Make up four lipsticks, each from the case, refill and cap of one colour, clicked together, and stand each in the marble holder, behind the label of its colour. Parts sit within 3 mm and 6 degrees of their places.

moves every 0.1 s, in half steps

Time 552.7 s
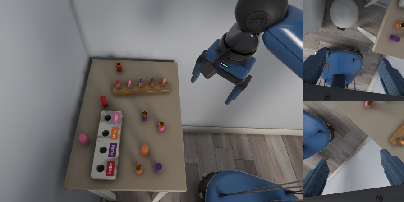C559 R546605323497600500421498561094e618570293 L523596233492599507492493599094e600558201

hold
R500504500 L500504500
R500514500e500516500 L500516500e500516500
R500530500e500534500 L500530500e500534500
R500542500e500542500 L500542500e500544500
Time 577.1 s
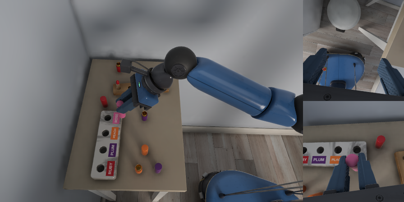C559 R483628320434575490484500599020e596593300 L523624233492599507492493599094e600585201

R474500500
R460502500
R453504498
R459506497
R472508498
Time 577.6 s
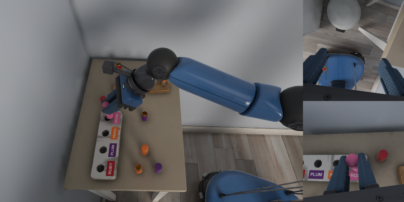C559 R472629320434575489484500599020e587590302 L523624233492599507492493599094e600585201

R486508500
R494510501
R499518502
R500522500
R501522498
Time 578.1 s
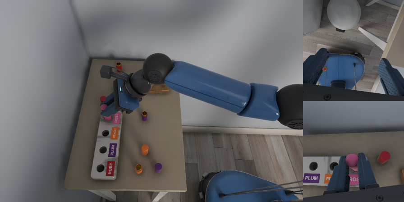C559 R470634320434575490484500599020e585589302 L523624233492599507492493599094e600585201

R500518500
R502512501
R502506501
hold
hold
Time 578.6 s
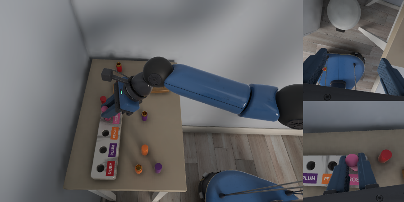C559 R470636320434574490484500599020e586589302 L523624233492599507492493599094e600585201

hold
R500504500500500500512
hold
hold
hold
hold
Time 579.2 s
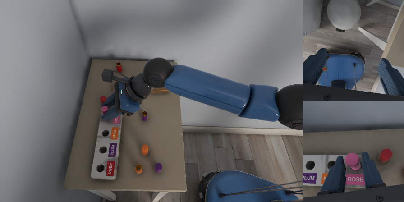C559 R470637320434574490484500599032e586589302 L523624233492599507492493599094e600585201

hold
R501494498
R501484498
R502470501
R504448508500502500500
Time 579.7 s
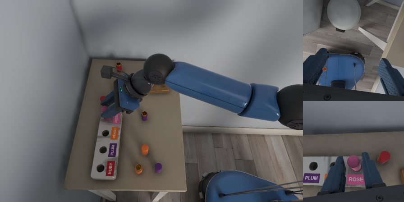C559 R471632320434574490484500599032e586589302 L523624233492599507492493599094e600585201

R512434515500506500500
R528444538501506498500
R546462561499506497500
R557480574498506499500
R558496579500506500500
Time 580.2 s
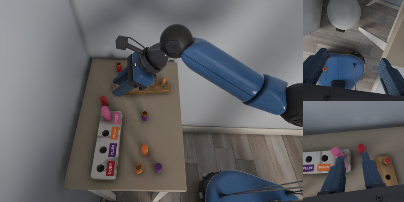C559 R482621334434575494490500600032e591591305 L523624233492599507492493599094e600585201

R558512579501506498500
R554522574501506498500
R547532563500506500500
R539536550500506500500
R529532536
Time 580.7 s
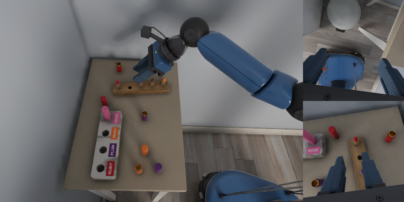C559 R494628352434575497496500600032e598593308 L523624233492599507492493599094e600585201

R518526524501502498500
R508516513
R504508505500502500500
R502502501
hold
hold
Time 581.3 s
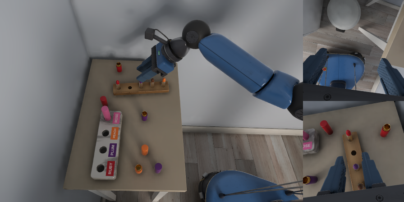C559 R496632354434575498497500600032e599593308 L523624233492599507492493599094e600585201

hold
R500512500
R502526501
R502536501
R502540501
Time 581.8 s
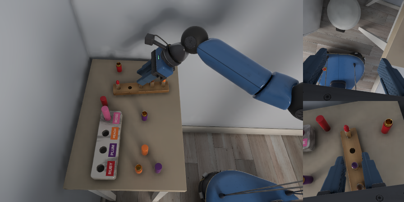C559 R496638355434576498497500600032e600593308 L523624233492599507492493599094e600585201

R500536500
R500528500
R500518500
R501508498
R501502498
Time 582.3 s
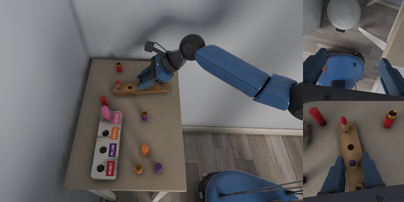C559 R496644355434575498497500600032e599593309 L523624233492599507492493599094e600585201

hold
hold
R500500500500500500468
hold
hold
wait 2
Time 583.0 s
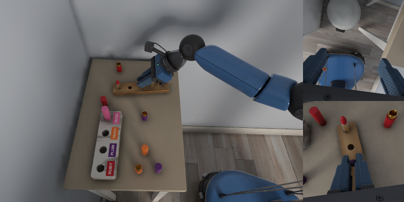C559 R496644354434575498497500600012e599593309 L523624233492599507492493599094e600585201

hold
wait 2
R500484500
R501468498
R505454489500498500500
R507446476500496500500
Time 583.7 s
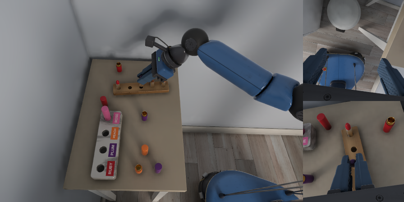C559 R497636353434575498496500600012e600593308 L523624233492599507492493599094e600585201

R510454459500494500500
R514472447
R511484450498496499500
R509490461498496499500
R506494473
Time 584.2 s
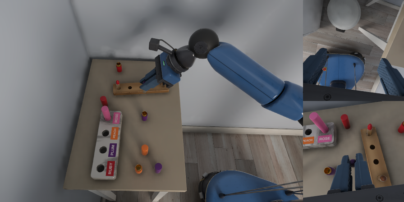C559 R500630341435576495492500600012e605595302 L523624233492599507492493599094e600585201

R505498482500498500500
R501498491
R501498496
hold
hold
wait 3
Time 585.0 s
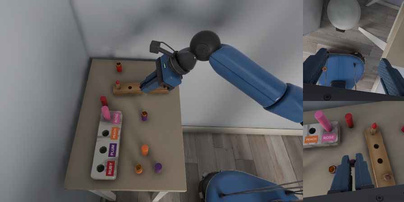C559 R500629339435576494491500600012e606596301 L523624233492599507492493599094e600585201

R501500484
R500500467
R500502450
R501506441
R501508448
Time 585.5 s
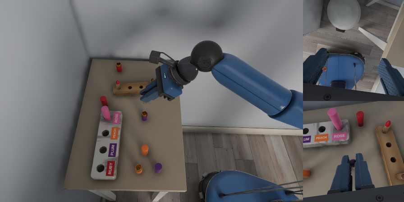C559 R500630329435576495492500600012e610597297 L523624233492599507492493599094e600585201

R503512463
R500514481
R500514493
R499514497
R501514498
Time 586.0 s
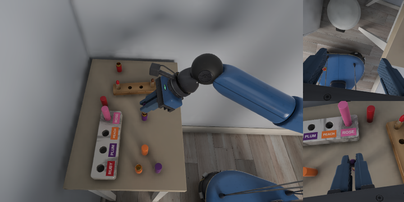C559 R500634323435576494492500600012e612597296 L523624233492599507492493599094e600585201

R500510500
R500506500
hold
hold
hold
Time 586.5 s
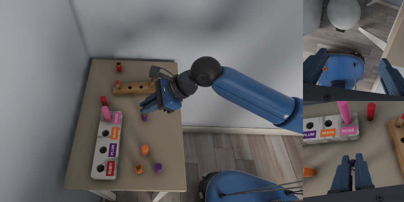C559 R500636323435576494491500600012e612597295 L523624233492599507492493599094e600585201

R502508501
R502518501
R500520500
R500520500
R500522500501500498500
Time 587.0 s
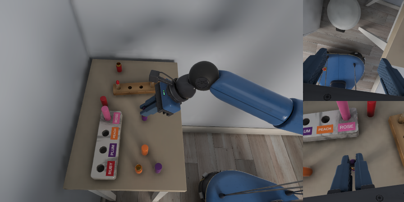C559 R500640323435576494491500600012e612597295 L523624233492599507492493599094e600585201

R502520501501500496500
R503524499
R503528499
R502528501500500493500
hold
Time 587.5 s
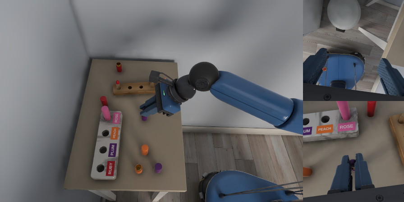C559 R500640323435576495492500600012e612597296 L524624233492599507492492599094e600585201

hold
hold
R502514501501500496500
R502500501500500500500
R500488500
R500478500
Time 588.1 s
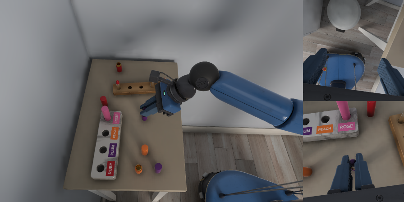C559 R500640324435576494492500600012e612598295 L523624233492599507492493599094e600585201

R501476498
R503484499
hold
hold
hold
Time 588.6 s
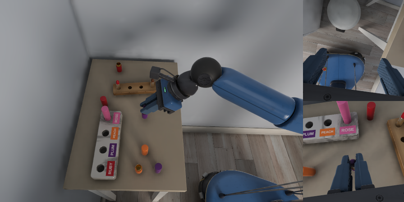C559 R501636323435576495492500600012e612597295 L523624233492599507492493599094e600585201

hold
hold
R501510498
R501520498
R500520500
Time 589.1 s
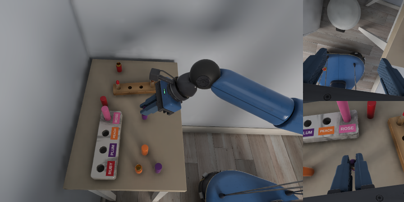C559 R500639323435576495491500600012e612597295 L523624233492599507492493599094e600585201

R500514500
hold
hold
R502502501500500500522
hold
hold
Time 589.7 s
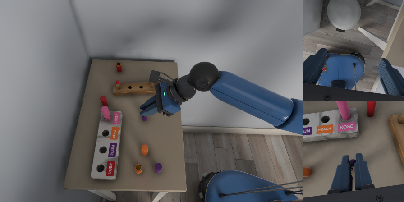C559 R500641323434575494492500600016e612597295 L523624233492599507492493599094e600585201

R500500500
hold
hold
R500496500
R500486500
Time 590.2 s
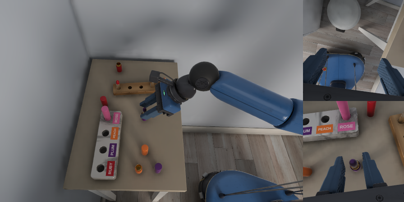C559 R500640323435576494492500600034e612597295 L523624233492599507492493599094e600585201

R501472498
R502452489500494500500
R507440476500486500500
R514450447500484500500
R521468421500482500500
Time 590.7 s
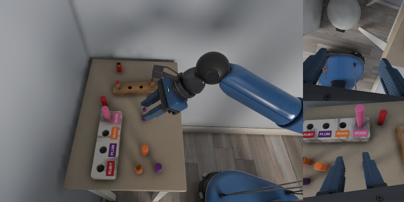C559 R503628315435576488482500598034e613598295 L523624233492599507492493599094e600585201

R525486408500480500500
R524498406500480500500
R524508406498482499500
R525516411498482499500
R523524422500484500500
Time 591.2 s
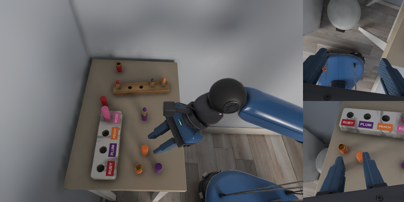C559 R509629290439576478465500594034e622598291 L523624233492599507492493599094e600585201

R519528436500486500500
R514526454498488499500
R508520469498492499500
R504512483500496500500
R502506494
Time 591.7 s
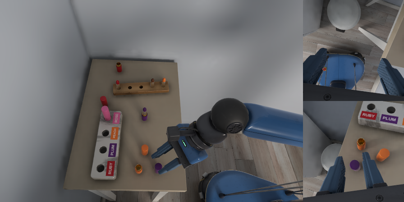C559 R512635280441576473458500591034e626598290 L523624233492599507492493599094e600585201

R501502498
hold
hold
R500512500
R500526500
R501536498
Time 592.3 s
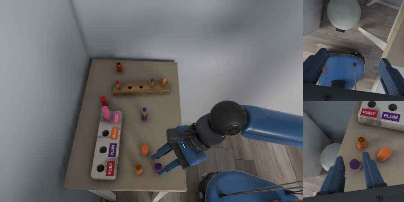C559 R512638280441576473458500591034e626598290 L523624233492599507492493599094e600585201

R500540500
R502536501
R502528501
R500518500
R500510500
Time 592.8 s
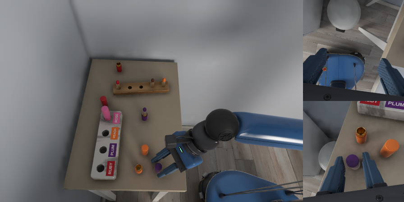C559 R512647280441576473458500591034e626598290 L523624233492599507492493599094e600585201

hold
hold
hold
R500498500500498500466
hold
R500500500
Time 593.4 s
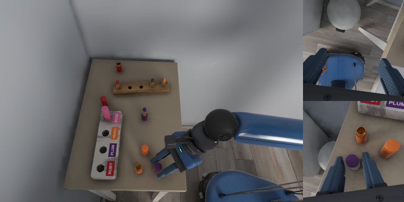C559 R512647280441576472457500590034e626598290 L523624233492599507492493599094e600585201

hold
hold
hold
hold
hold
R500488500
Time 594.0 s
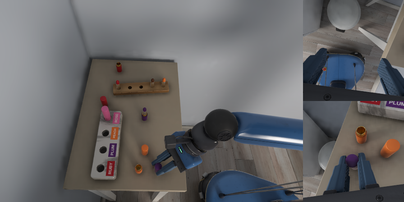C559 R512647280441576472457500590020e626598290 L523624233492599507492493599094e600585201

R500472500500502500500
R498448511500510500500
R493430524500518500500
R486430551500522500500
R479442575500524500500
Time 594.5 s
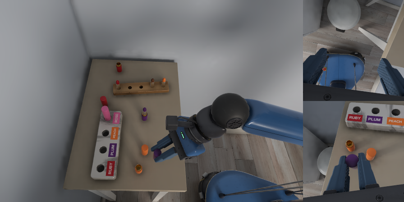C559 R510631288438576481470500595020e626598290 L523624233492599507492493599094e600585201

R475460589500526500500
R474476591500524500500
R477484578500520500500
R482488563502516501500
R487492544502512501500
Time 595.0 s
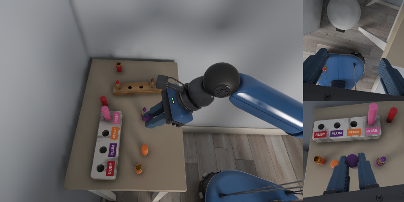C559 R504626309435576493489500599020e618598292 L523624233492599507492493599094e600585201

R493494529500508500500
R497496515
R498498506
hold
hold
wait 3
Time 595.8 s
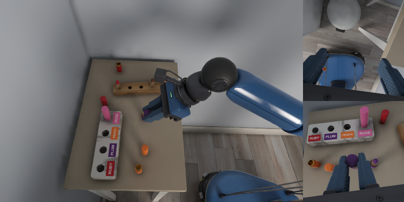C559 R503625312435576494491500600020e616598293 L523624233492599507492493599094e600585201

R498500511
R496500524
R495502537
R493506543
R493508539
